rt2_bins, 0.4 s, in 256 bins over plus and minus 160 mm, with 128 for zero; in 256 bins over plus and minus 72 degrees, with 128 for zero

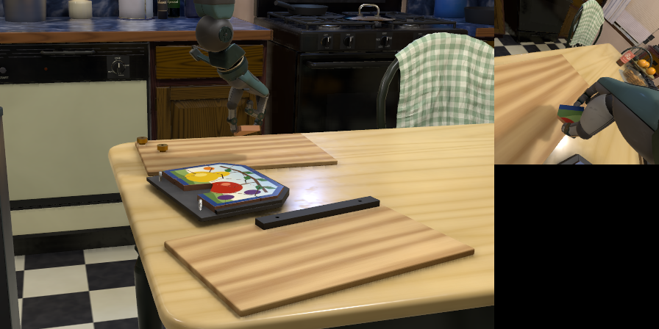R 420 325 837, -11 6 -99, 86 51 -7, 25, tips 15 19 124, 15 72 125, 6 45 63. Base. Camera 409 -1138 1198, 1 96 -29, 100 0 2

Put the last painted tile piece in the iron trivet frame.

0 113 97 130 100 135 170 228 128 128 128 128 128 128 128 128 128 128 128 128
